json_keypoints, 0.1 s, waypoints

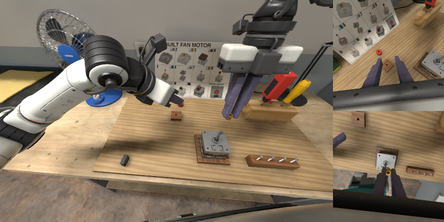R 341 -217 1100, -16 2 -99, -20 -98 1, 15. L 457 -79 1071, 45 -55 -71, -78 -63 0, 38. Base. Camera 150 -10 1330, 69 -9 -72, -12 -99 0
{"right": {"points": [360.1, -219.7, 1218.9, 344.1, -199.9, 1100.3, 337.3, -233.9, 1100.6]}, "left": {"points": [403.2, -12.9, 1155.6, 434.2, -97.1, 1070.8, 479.5, -60.3, 1070.9]}, "base": [0.0, 0.0, 0.000]}

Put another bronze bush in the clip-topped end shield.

{"right": {"points": [343.3, -207.4, 1210.7, 325.3, -193.8, 1092.4, 321.3, -213.7, 1092.5]}, "left": {"points": [402.9, -13.2, 1155.8, 434.8, -97.1, 1071.0, 479.7, -59.9, 1071.1]}, "base": [0.1, 0.0, 0.001]}
